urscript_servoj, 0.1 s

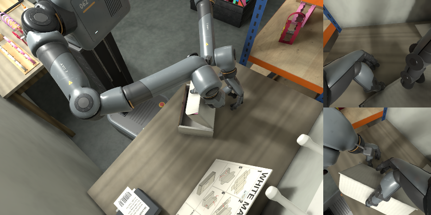R joints 59 36 -58 87 76 -78 45, 565 -19 156, -58 11 -81, 79 32 -52, 90, tips 16 -8 123, 28 98 125, 6 98 124, -13 40 66. L joints 57 41 -81 83 52 -43 93, 632 55 40, -18 -46 -87, -92 -23 32, 50, tips 17 -14 124, 27 -80 125, 6 -80 124, -13 -40 66. Torso joints 687. Base. Camera 741 -409 869, -37 32 -87, 82 55 -15
servoj([1.0243, 0.6229, -1.0207, 1.5152, 1.3215, -1.3634, 0.7788]) # right
rq_move(16) # right
set_thumb([0.016, -0.008, 0.123]) # right
set_index([0.028, 0.098, 0.125]) # right
set_middle([0.006, 0.098, 0.124]) # right
set_ring([-0.013, 0.040, 0.066]) # right
servoj([0.9866, 0.7196, -1.4220, 1.4505, 0.9028, -0.7441, 1.6223]) # left
rq_move(122) # left
set_thumb([0.017, -0.014, 0.124]) # left
set_index([0.027, -0.080, 0.125]) # left
set_middle([0.006, -0.080, 0.124]) # left
set_ring([-0.013, -0.040, 0.066]) # left
set_torso([0.687])
set_base([0.000, 0.000, 0.0000])

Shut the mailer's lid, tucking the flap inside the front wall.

servoj([0.9576, 0.7002, -1.0641, 1.7112, 1.1374, -1.2642, 0.8502]) # right
rq_move(64) # right
set_thumb([0.016, 0.001, 0.124]) # right
set_middle([0.006, 0.099, 0.124]) # right
servoj([0.9858, 0.7168, -1.4232, 1.4478, 0.9001, -0.7441, 1.6240]) # left
rq_move(120) # left
set_middle([0.006, -0.081, 0.124]) # left
